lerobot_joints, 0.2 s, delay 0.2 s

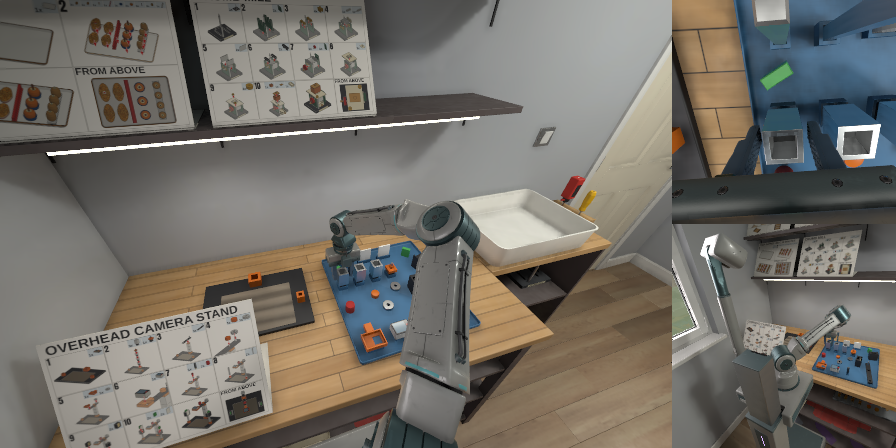R joints -138 -62 -126 89 -56 60 27, 625 -92 71, -1 0 -100, 2 -100 0, 49. Torso joints 607. Base. Camera 7 124 774, 77 -24 -59, -30 -96 0
{"j1.pos": -137.6, "j2.pos": -62.5, "j3.pos": -125.6, "j4.pos": 88.7, "j5.pos": -56.1, "j6.pos": 60.2, "j7.pos": 26.5, "grip.pos": 44, "t1.pos": 606.9, "forward.pos": 0.0, "left.pos": 0.0, "turn_left.pos": 0.0}

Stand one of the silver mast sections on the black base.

{"j1.pos": -137.4, "j2.pos": -62.5, "j3.pos": -125.5, "j4.pos": 88.8, "j5.pos": -56.1, "j6.pos": 60.1, "j7.pos": 26.5, "grip.pos": 0, "t1.pos": 606.9, "forward.pos": -0.1, "left.pos": 0.0, "turn_left.pos": 0.0}
